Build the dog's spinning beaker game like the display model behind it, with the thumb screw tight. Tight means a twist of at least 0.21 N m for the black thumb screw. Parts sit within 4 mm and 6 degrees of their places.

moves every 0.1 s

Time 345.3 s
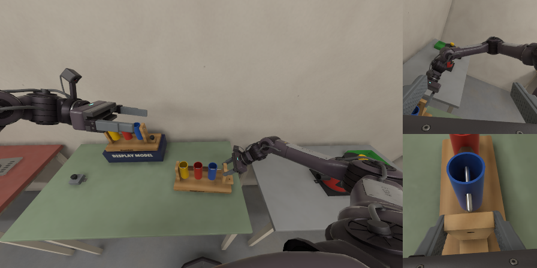C543 R525666352433574504505500600056e602581288 L454555321598519504510470405110e372567243

R484498500
R485498499
R488498499
R491498499
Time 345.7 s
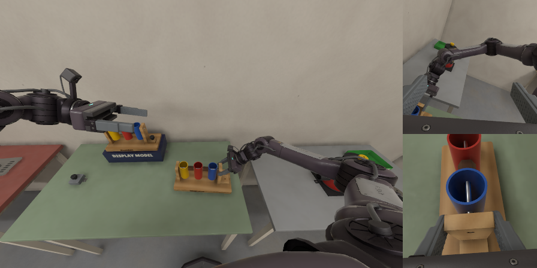C543 R519666353434575504505500600056e600582290 L454555321598519504510470405110e372567243

R495498499
hold
hold
hold
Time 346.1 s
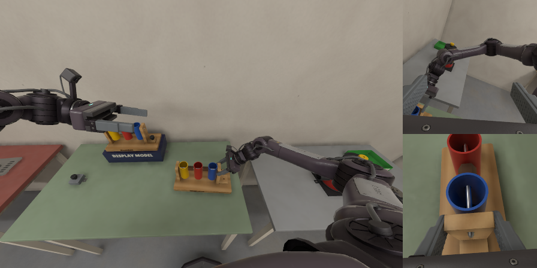C543 R518666353434575504505500600056e600583290 L454555321598519504510470405110e372567243

hold
hold
hold
hold
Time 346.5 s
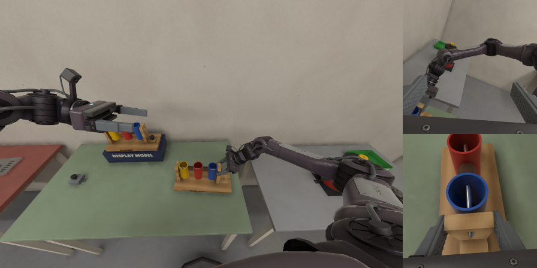C543 R518666353434575504505500600056e600583290 L454555321598519504510470405110e372567243

hold
hold
hold
hold
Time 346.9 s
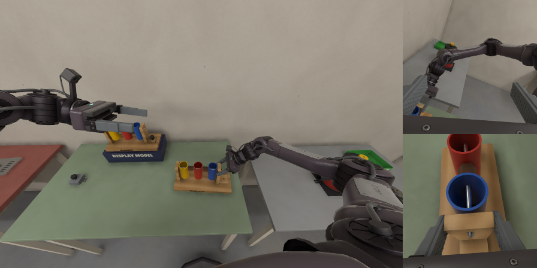C543 R518666353434575504505500600056e600583290 L454555321598519504510470405110e372567243

hold
hold
hold
hold
